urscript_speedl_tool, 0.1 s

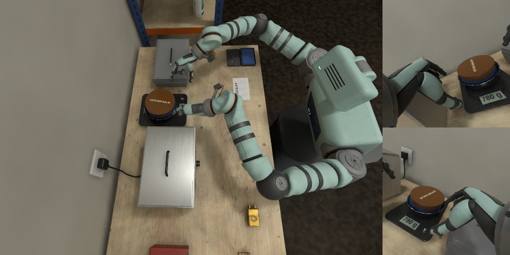R -77 704 518, -19 85 -49, -98 -21 2, 47, tips 13 -1 105, 13 79 105, 6 37 62. L -63 702 356, -42 88 22, 90 37 23, 47, tips 12 1 104, 13 -79 105, 5 -37 62. Camera 832, -4 92 38, 100 5 0

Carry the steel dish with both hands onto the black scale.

speedl(in_tool([0.026, -0.081, -0.068, 0.00, 0.00, 0.00]), a=5) # right
rq_move(108) # right
set_thumb([0.000, 0.000, 0.000]) # right
set_index([0.000, 0.000, 0.000]) # right
set_middle([0.000, 0.000, 0.000]) # right
speedl(in_tool([0.001, 0.074, -0.080, 0.00, 0.00, 0.00]), a=5) # left
rq_move(108) # left
set_thumb([0.000, 0.000, 0.000]) # left
set_index([0.000, 0.000, 0.000]) # left
set_middle([0.000, 0.000, 0.000]) # left
